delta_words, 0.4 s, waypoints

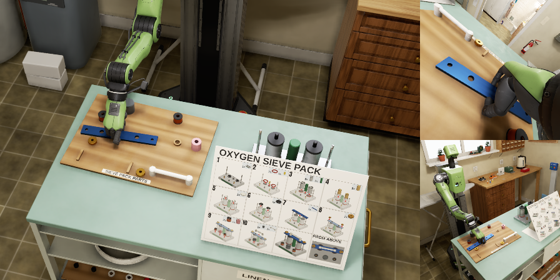R -237 1495 1219, 0 100 0, -16 0 -99, 19, tips 16 22 107, 17 69 108, 7 44 66, -10 41 58. Base. Camera 1500, 3 78 63, 100 -4 0

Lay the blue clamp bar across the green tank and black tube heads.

R left 1 up 65 near 1 tipaway 0 close 15t501513495i503485493m500501497r500501498
